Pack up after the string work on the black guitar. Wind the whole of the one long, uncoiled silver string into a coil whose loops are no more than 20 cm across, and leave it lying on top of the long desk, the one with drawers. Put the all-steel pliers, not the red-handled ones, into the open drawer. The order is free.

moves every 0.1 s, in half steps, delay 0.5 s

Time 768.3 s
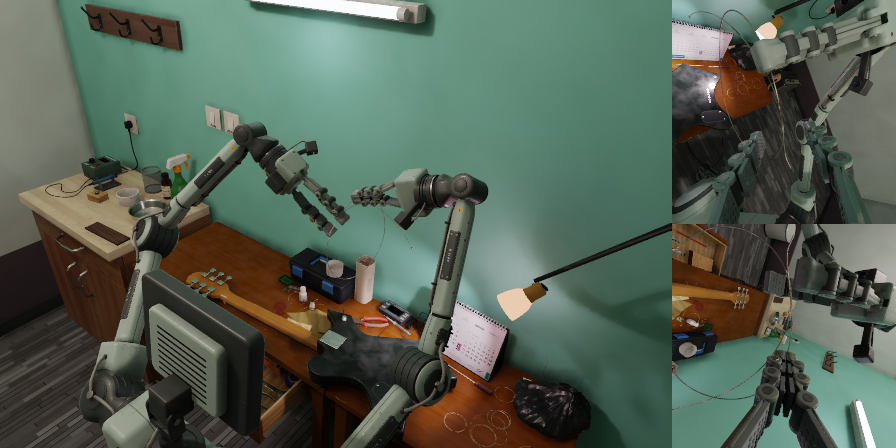C531 R515618471425538554462408511000e541664392 L501624455571560463539423450050e400649476

hold
hold
hold
hold
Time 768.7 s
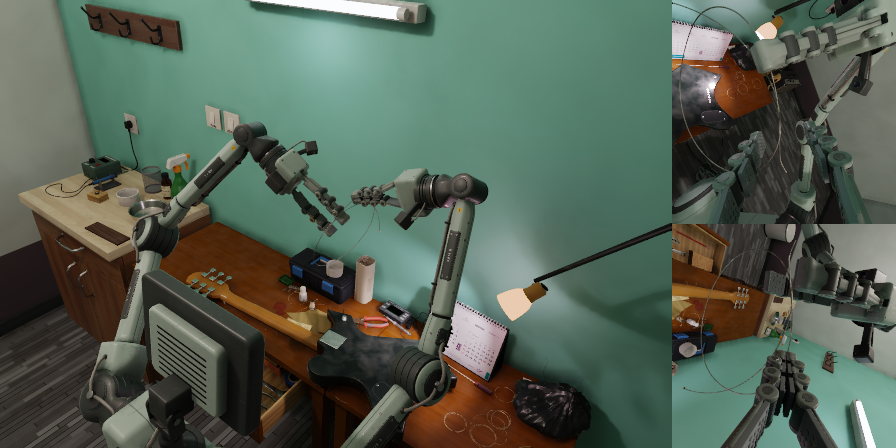C531 R515618471425538554462408511000e541664392 L501623455571560463539423450050e400649476

hold
hold
hold
hold
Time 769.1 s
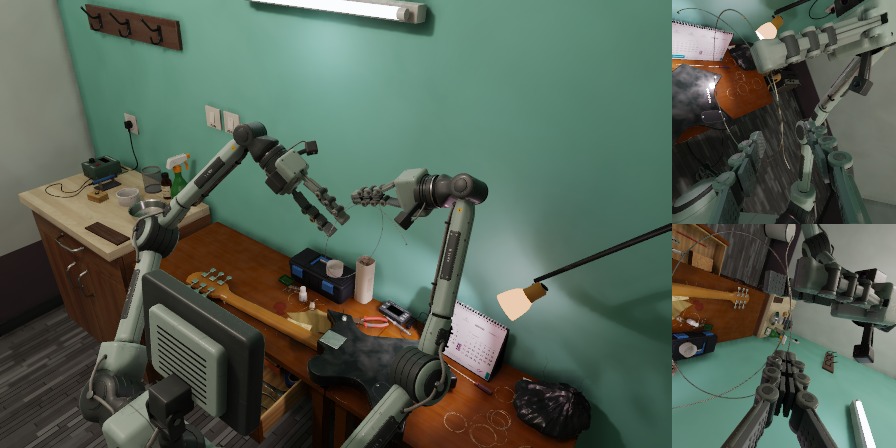C531 R515618471425538554462408511000e541664392 L501623455571560463539423450050e400649476

hold
hold
hold
hold
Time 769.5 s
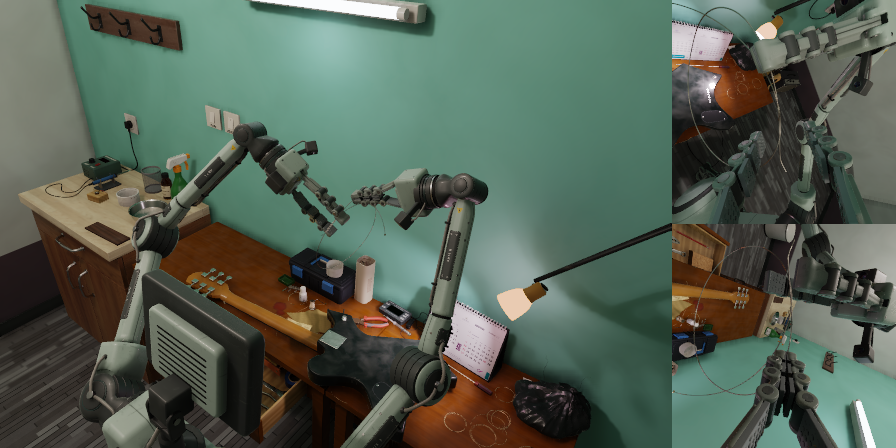C531 R515618471425538554462408511000e541664392 L501624455571560463539423450050e400649476

hold
hold
hold
hold
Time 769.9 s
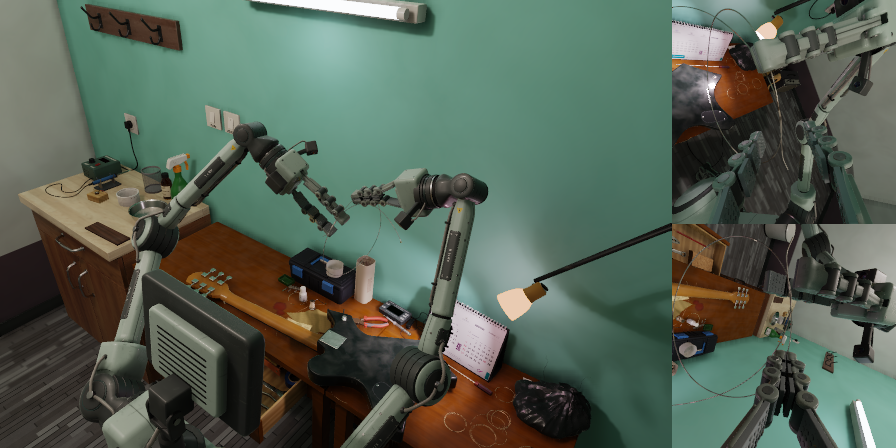C531 R515618471425538554462408511000e541664392 L501624455571560463539423450050e400649476

hold
hold
hold
hold
